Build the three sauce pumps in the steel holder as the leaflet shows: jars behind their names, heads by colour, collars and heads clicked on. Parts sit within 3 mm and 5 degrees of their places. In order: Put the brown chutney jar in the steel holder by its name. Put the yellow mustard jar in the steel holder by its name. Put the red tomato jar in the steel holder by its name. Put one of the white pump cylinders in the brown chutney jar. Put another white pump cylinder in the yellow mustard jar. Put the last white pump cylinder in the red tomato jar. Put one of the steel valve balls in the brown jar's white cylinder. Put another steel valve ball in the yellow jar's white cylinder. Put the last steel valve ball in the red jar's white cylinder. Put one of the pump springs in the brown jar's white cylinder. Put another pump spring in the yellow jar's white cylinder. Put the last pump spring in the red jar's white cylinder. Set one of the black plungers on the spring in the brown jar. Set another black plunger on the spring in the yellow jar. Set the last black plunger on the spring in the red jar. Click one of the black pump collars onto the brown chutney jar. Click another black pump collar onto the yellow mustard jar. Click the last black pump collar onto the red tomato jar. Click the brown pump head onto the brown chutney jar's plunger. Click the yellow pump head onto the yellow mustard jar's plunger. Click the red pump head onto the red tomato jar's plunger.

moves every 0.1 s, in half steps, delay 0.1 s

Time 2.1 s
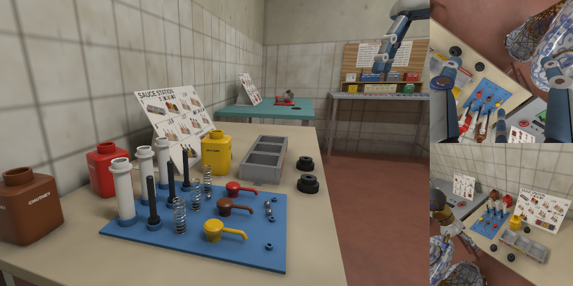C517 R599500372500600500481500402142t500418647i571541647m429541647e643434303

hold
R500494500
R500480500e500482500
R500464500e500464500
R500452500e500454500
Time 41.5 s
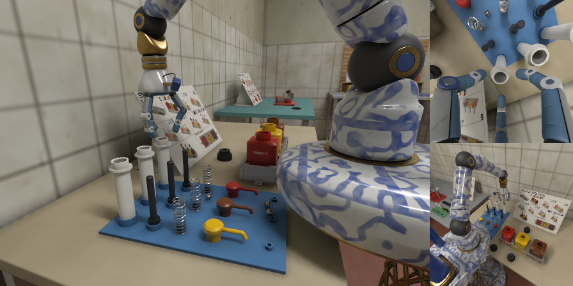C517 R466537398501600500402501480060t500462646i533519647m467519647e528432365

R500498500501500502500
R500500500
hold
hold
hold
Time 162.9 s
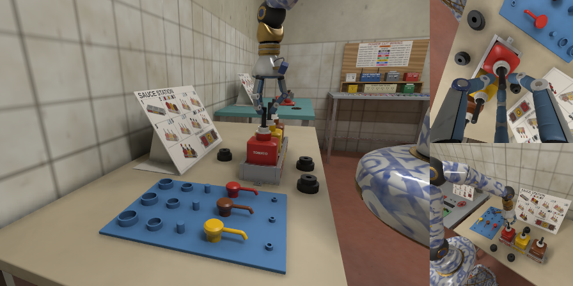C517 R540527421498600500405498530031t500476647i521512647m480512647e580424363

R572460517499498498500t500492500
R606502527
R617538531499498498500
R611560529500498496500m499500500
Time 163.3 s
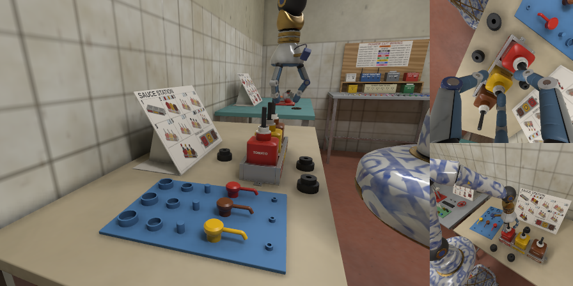C517 R557521425498600500404498529052t500466647i529517647m471517647e590419362

R591582523500498496500
R568598517501498497500
R545606512
R530608508
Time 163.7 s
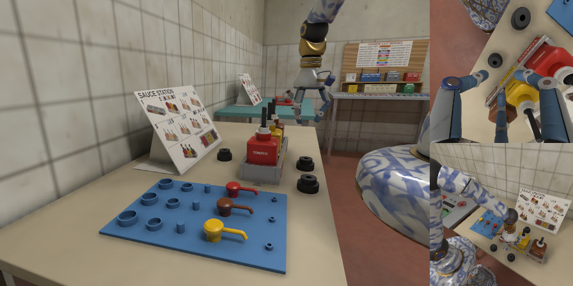C517 R574540430500600500404500528052t500466647i529517647m470517647e589421369

R518604505e456542561
R510596502
R503574501
R501552502
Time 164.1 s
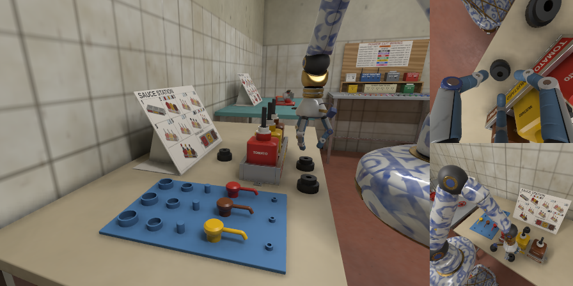C517 R578561431500600499404501528052t500466647i529517647m470517647e580430382

R500526500
hold
hold
hold
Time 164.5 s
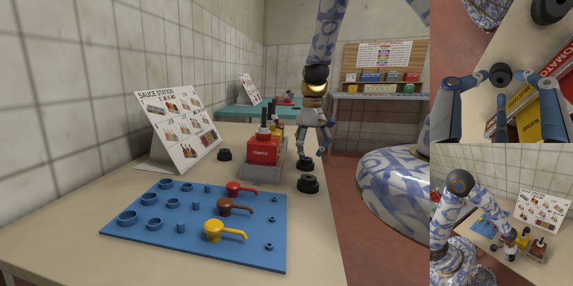C517 R578566431500600500404500528052t500466647i529517647m470517647e579434387

hold
R501512506
R502524513
R502530513
R500528504
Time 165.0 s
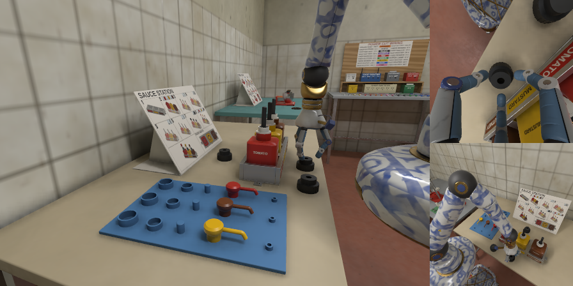C517 R578568432500600500404500528052t500466647i529517647m470517647e579435389

R500518500
hold
hold
hold
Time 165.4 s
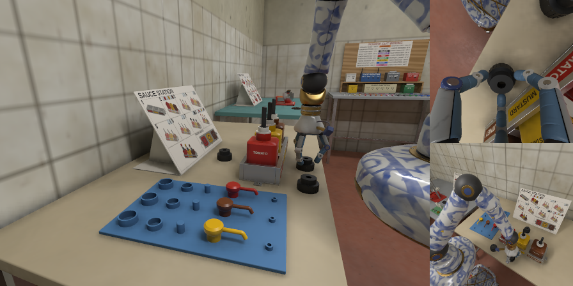C517 R578572433500600500404500528052t500466647i529517647m470517647e578438393

Rt500505500i495497500m504498500
hold
Rt500505500i495497500m504498500
Rt500505500i495497500m504497500
Rt500505500i495497500m504497500
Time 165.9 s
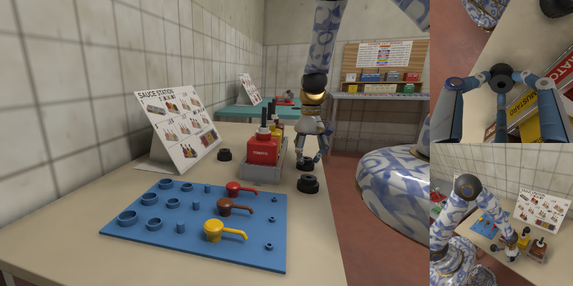C517 R578572432500600500404500528043t500471647i525515647m474515647e578438393

Rt500505500i495497500m504497500
Rt500501500i498498499m501500500
Rt500511495i485491493m514493494
Rt500522490i473484484m526485486
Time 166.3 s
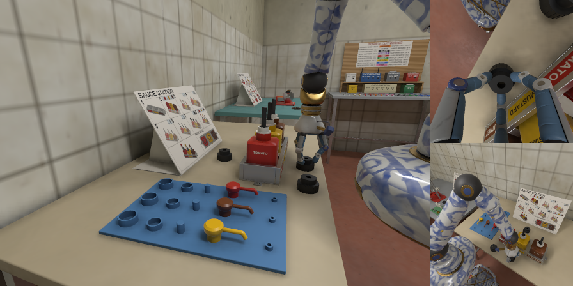C517 R578572432500600500404500528038t500473647i523513647m476514647e578438392

Rt500528485i466480476m533481478
R500498500
R500494500
R500484500
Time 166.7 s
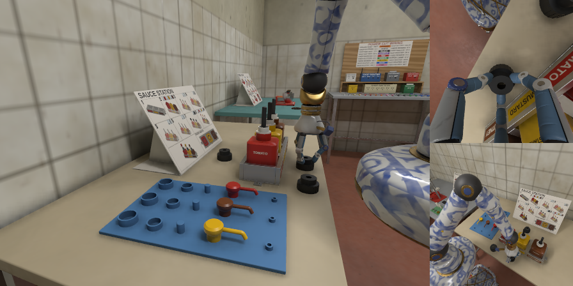C517 R578572433500600500404500528034t500476646i521513646m477513646e578438392

R500468500
R500444500
R498420501
R498404505
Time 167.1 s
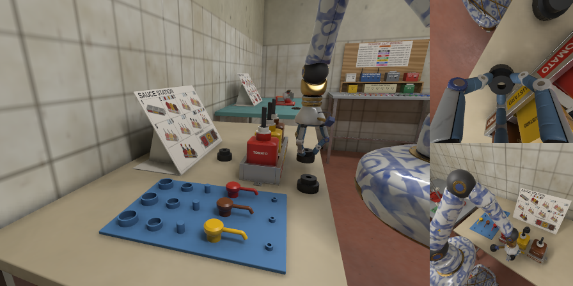C517 R578563433500600500404500528034t500476646i521513646m477513646e580434388

R496398511
R494396516e524468449
R491396524
R487396533
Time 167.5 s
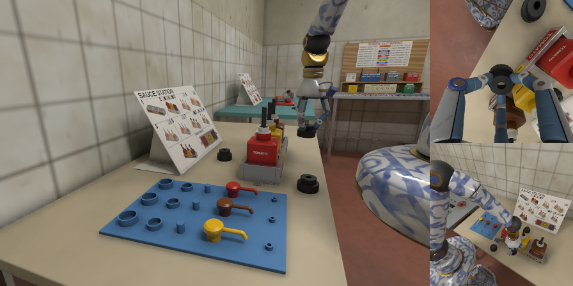C517 R577541435500600501404500528034t500476646i521513646m477513646e585425375

R484398545
R476404558i468479477m533483479
R471412574
R464426588
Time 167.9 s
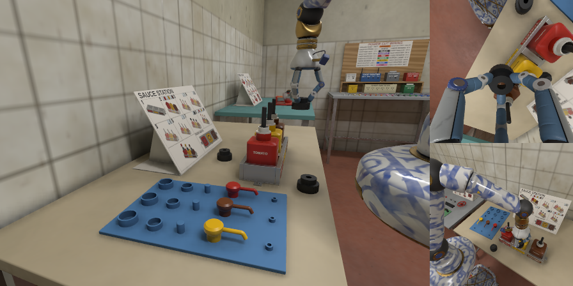C517 R573521445500600500404500528034t500476646i521513646m478513646e589422372

R460444601
R457458609
R456468612
R458484607502500499500
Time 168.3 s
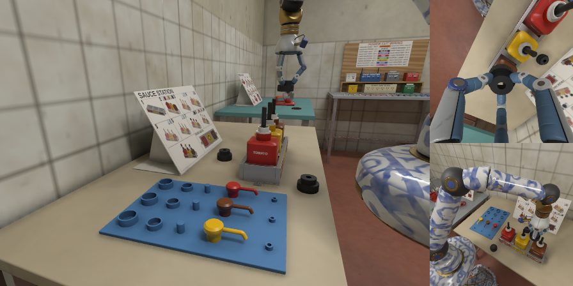C517 R565509467500600499404501528034t500476646i521513646m478513646e581431385

R460500597
R470516572
R486532540
R496530515
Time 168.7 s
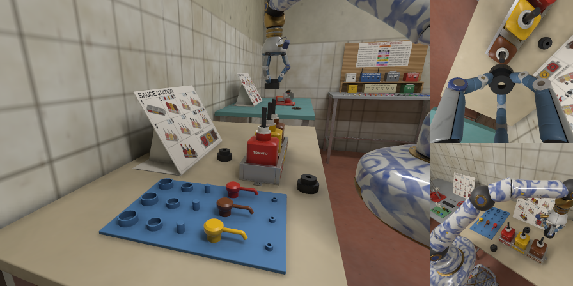C517 R558510484501600499404501528034t500476646i521513646m478513646e578448404

R497516504
hold
hold
hold
hold
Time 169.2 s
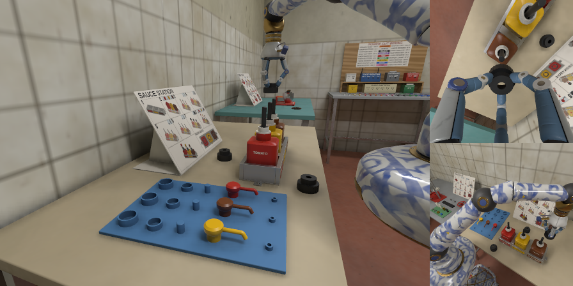C517 R558513485501600500404501528034t500476646i521513646m478513646e578450406

R504510485
R508520470498500501500
R509534463
R509544467499500503500e488480475
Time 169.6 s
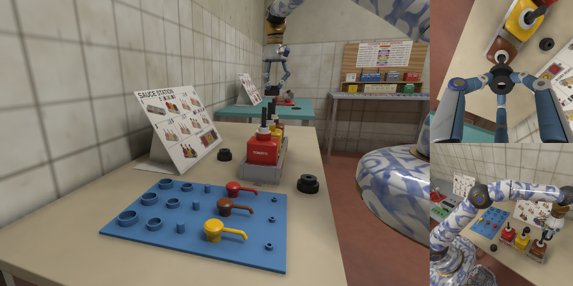C517 R559516481500600500404500528034t500476646i521513646m478513646e577447403

R506546480
R503542492
R500538500
R498538501
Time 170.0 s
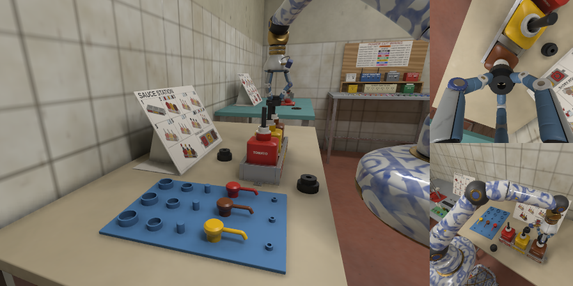C517 R560526477499600499404499528034t500476646i521513646m478513646e575445399

R498544501
R499550498
R500546500
R500536500500500500500
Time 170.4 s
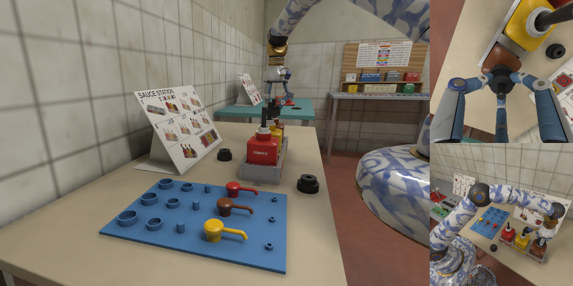C517 R560535477499600499404499528034t500476646i521513646m478513646e574448401

R500530500
R500526500
R500522500
R500522500
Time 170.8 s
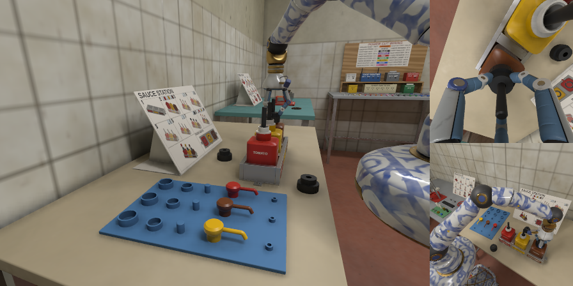C517 R560541477499600499404499528034t500476646i521513646m478513646e573450402

R498524501
R498520501i467481478m532481480
R498514501
R498506501
R500498500
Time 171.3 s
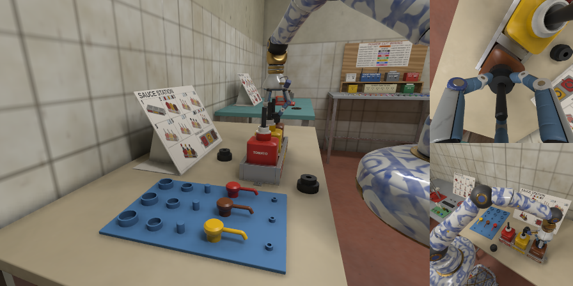C517 R560541477499600499404499528034t500475645i521512646m478513646e573450402

R500492500
R500490500
hold
Ri468480478m533482479
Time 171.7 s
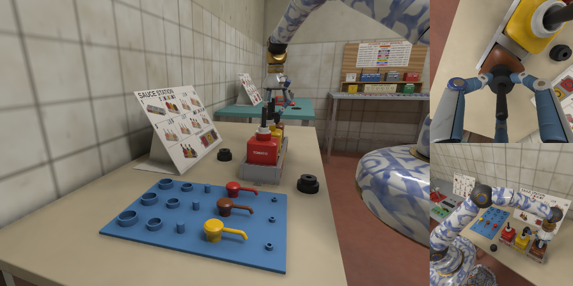C517 R560540477499600499404500528034t500476645i521513646m477513646e573450402

hold
hold
R502496499501498502500
R504498498501494502500
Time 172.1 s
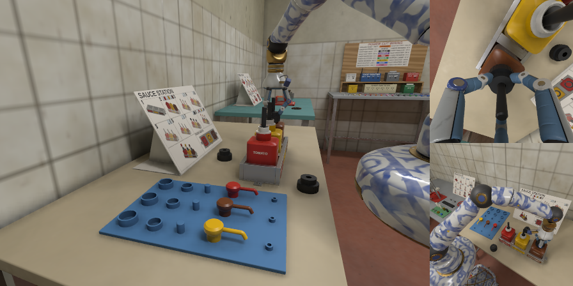C517 R560540477499600499404500528034t500476645i521513646m477513646e573450402

R504500498501496502500
hold
R501504497
R501506497
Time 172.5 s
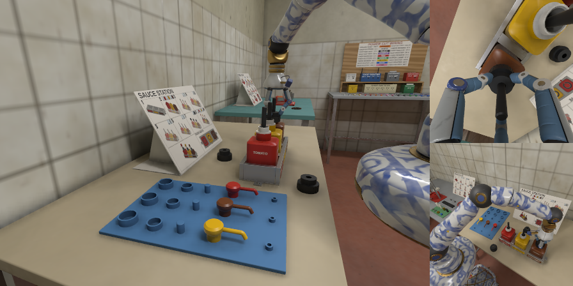C517 R560540477498600499403498526034t500476645i521513646m477513646e574449402

R500504500
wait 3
R500500500t500514494i482488491m518490491
Rt500501500i499500500m501500500
Rt500499500i501500500m499500500
R500500500t500499500i501501500m499501500
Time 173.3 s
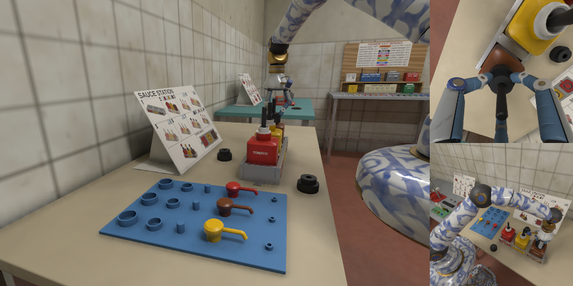C517 R560541477498600499403498526038t500474646i522514647m476514646e574449402

Rt500498500i501500500m499501500
R500498500t500498500i502501500m498501500
R500482500t500493500i507503500m495503500
R500460500i507503500m495503500
R501436497i505502500
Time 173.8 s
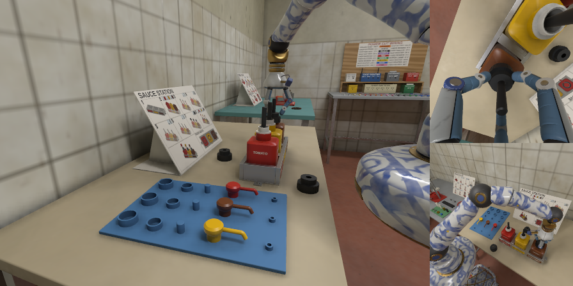C517 R560538477498600500403498526047t500469646i527516647m472515646e574448401

R498420496m499501500
R483418493t500499501e500482480
R461434483
R428470470499502498500
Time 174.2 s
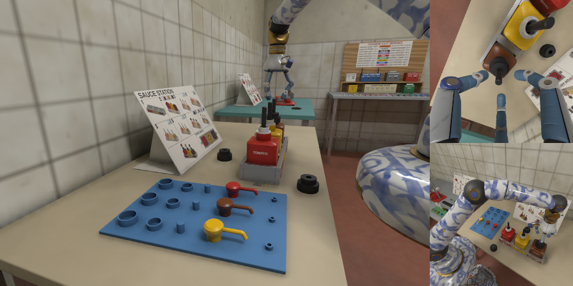C517 R558523476498600500403498526053t500466646i530517647m470517646e576444398

R404504461
R391528457
R390538455500502500500
R395550457
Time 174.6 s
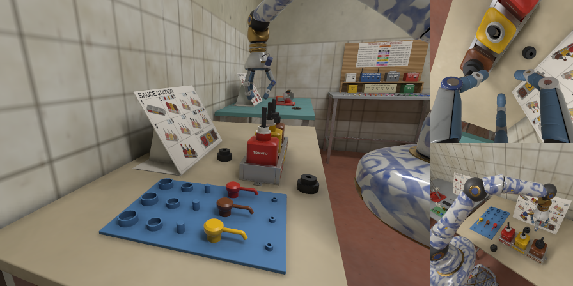C517 R538524468499600500404499527053t500465647i530517647m470517646e569445393

R401560460500502500500
R417574464
R433584472
R450592479
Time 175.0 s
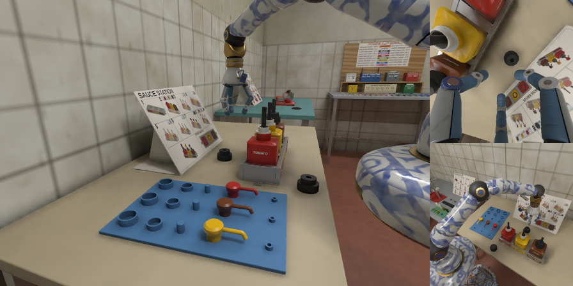C517 R518538460500600499404500528053t500465647i530517647m470517646e559454391

R463596487503500501500
R479592492e470548503
R488584494
R496566497
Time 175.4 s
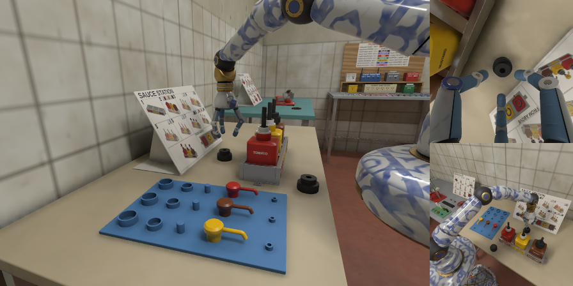C517 R512558457500600500404500528053t500465647i530517647m470517646e552464392

R500544500
R500522500
hold
hold
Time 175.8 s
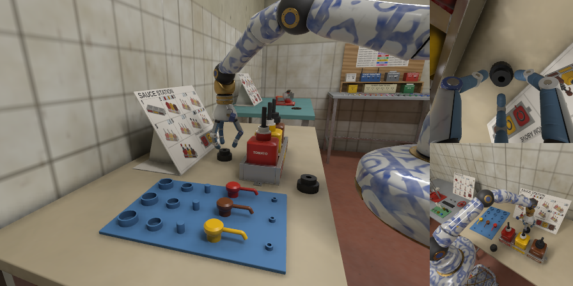C517 R511566457500600500404500528053t500465647i530517647m470517646e550470393

hold
hold
R499512507
R499524512
R498532510
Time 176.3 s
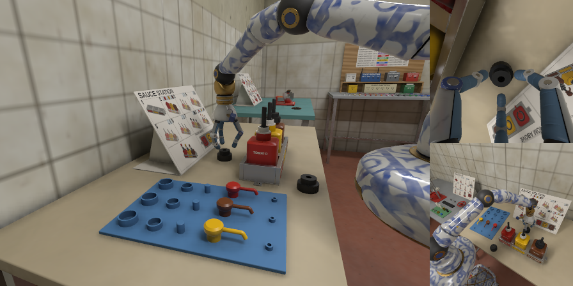C517 R511567457500600500404500528053t500465647i530517647m470517646e550470393

R499528503
R500516500500500500500
R500506500
hold
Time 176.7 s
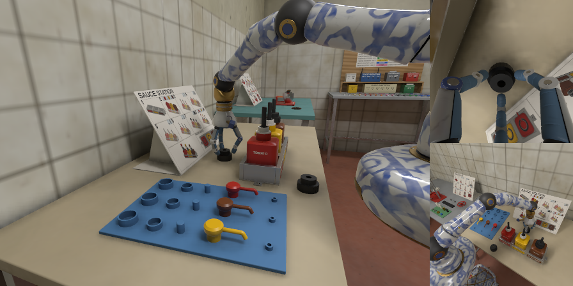C517 R511572458500600500404500528053t500465647i530517647m470517646e550475395

hold
Rt500504500i498498500m502499500
Rt500506500i496497500m504498500
Rt500506500m504498500
Rt500506500i495498500m504498500
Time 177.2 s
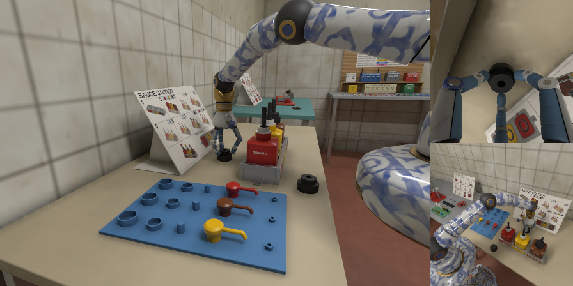C517 R511572458500600500404500528048t500469647i528516647m472516646e550475395

Rt500506500i495498500m504498500
Rt500506500i495498500m504498500
Rt500501500i500499500m504498500
Rt500507497i492495497m507496497
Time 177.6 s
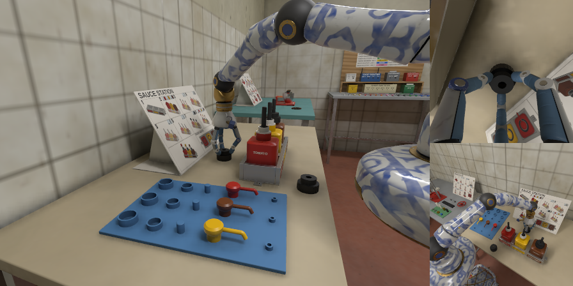C517 R511572458500600500404500528039t500475647i524515647m476514647e550475395

Rt500517492i479487489m520488490
Rt500525487i469482481m528483482
Rt500520490i475486486m523486487
R500496500t500519491
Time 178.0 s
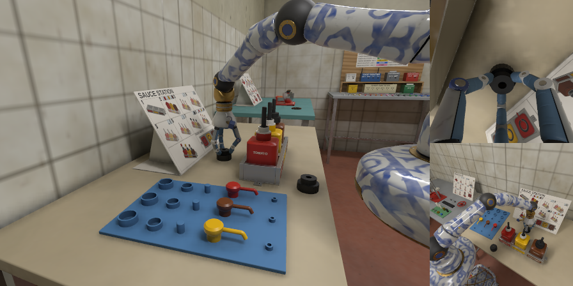C517 R511572458500600500404500528035t500477646i523513646m478513646e550475395

R500490500m522486488
R502476499
R502456499
R502430499
